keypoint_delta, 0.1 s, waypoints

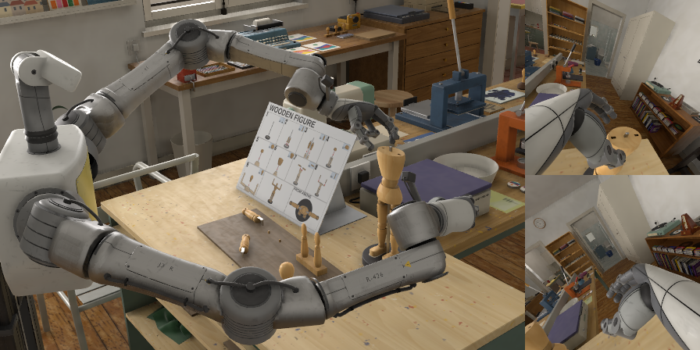R 351 658 1288, 0 39 92, 100 0 0, 39, tips 14 23 134, 26 78 136, 7 78 135, -11 43 71. L 261 611 1562, 45 64 -63, -81 0 -58, 59, tips 12 -14 134, 26 -89 136, 7 -89 135, -11 -43 71. Base. Camera 939, -2 40 91, 100 5 0

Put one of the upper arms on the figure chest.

R500499500500502500500502500t500500500i500501499r500500500 L496490506494501498502502502t500500500i500500500m500500500r500500500 B501499500
